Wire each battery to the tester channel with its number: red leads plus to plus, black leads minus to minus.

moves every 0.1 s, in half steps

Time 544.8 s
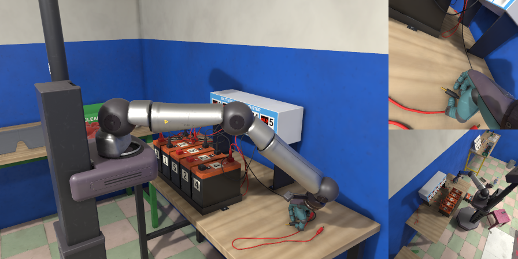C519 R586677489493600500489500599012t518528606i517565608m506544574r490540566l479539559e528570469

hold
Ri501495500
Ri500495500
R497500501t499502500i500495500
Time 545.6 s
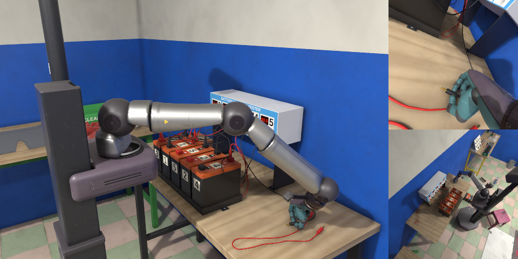C519 R586677489493600500490500599002t518533606i519556607m506544574r490540566l478539559e528570469

Rt503524485i505479484
Rt503524485i504479484m500500497r500500497l501501497
R497500501i504479485m500500497r500500497l501501497
Rm500500497r500500497
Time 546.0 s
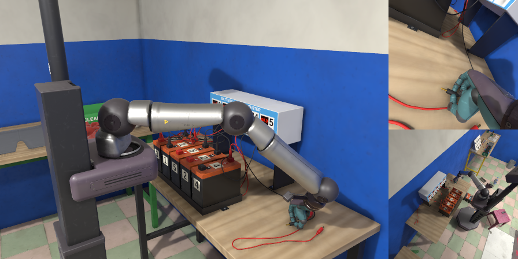C519 R586677489493600499490500599000t517536605i519556607m506544569r490540562l479540555e528570469

R499500502m500500497r500500497l500500498
Rm500500497r500500497l500500498
hold
Ri505478484m500500497r500501498l500501498
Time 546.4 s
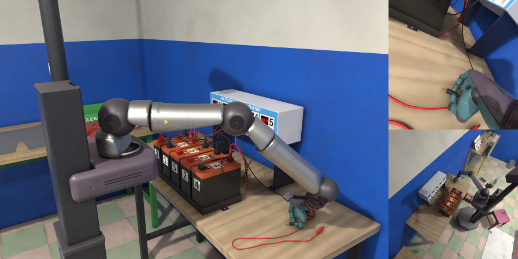C519 R586677489493600500489500599000t517536605i519556607m507544566r491540558l479540553e528570469

hold
R497496501
R497486501m500501498r499501499l500501499
R497470501
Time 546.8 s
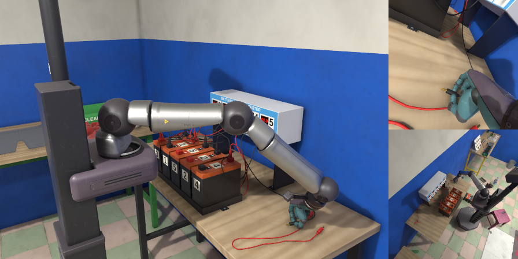C519 R586677489493600499490500599000t517536605i519556607m507544564r490541557l479541551e528570469

R499442502
R501412509500496500500i505478483r500501499
R501382522497490501500
R501360538495482502500e490406535
